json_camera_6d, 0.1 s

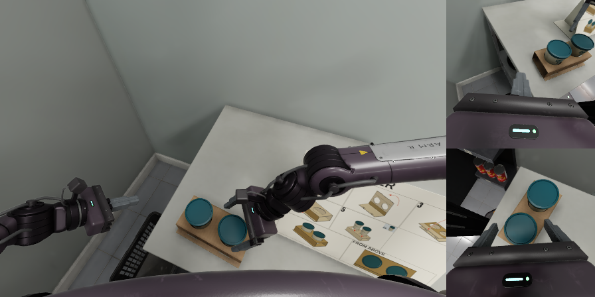R 25 203 531, -57 57 60, -17 -79 59, 100. L -251 146 564, 63 -1 78, 60 64 -47, 0. Base. Camera 1509, 0 -59 -80
{"right": {"position": [0.025, 0.203, 0.531], "rotation": [-0.806, -0.232, -0.544, -0.169, -0.791, 0.588], "gripper": 0.100}, "left": {"position": [-0.251, 0.146, 0.564], "rotation": [0.495, -0.765, -0.412, 0.600, 0.644, -0.475], "gripper": 0.000}, "base": [0.000, 0.000, 0.000]}

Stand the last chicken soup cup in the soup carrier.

{"right": {"position": [0.027, 0.167, 0.497], "rotation": [-0.807, -0.232, -0.544, -0.169, -0.791, 0.588], "gripper": 0.110}, "left": {"position": [-0.251, 0.146, 0.563], "rotation": [0.495, -0.765, -0.412, 0.601, 0.644, -0.475], "gripper": 0.004}, "base": [0.000, 0.000, 0.000]}
